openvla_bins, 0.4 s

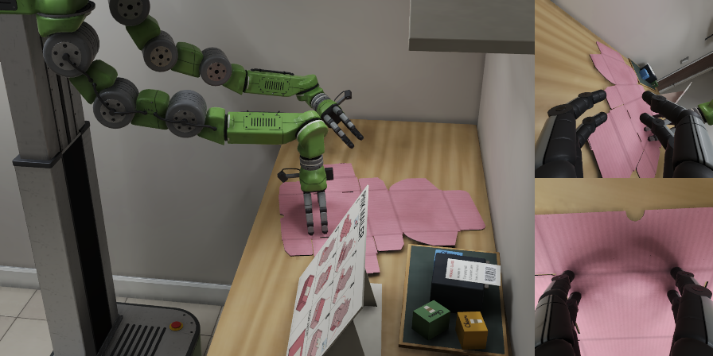R 129 96 2012, 10 87 49, -1 -49 87, 126, tips 18 -77 146, 18 74 147, -18 74 146, -18 -75 147. L 246 -126 2228, 49 63 -60, -46 -40 -79, 49, tips 18 33 147, 18 -33 147, -18 -33 147, -18 33 147. Base. Camera 1931, -3 -88 -48

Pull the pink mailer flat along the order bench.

103 114 155 128 138 134 243 128 130 128 128 128 128 128 128 129 128 129 128 128 128 128 128 128 128 100 128 128 128 128 128 128 128 128 128 128 128 128 128 128 128
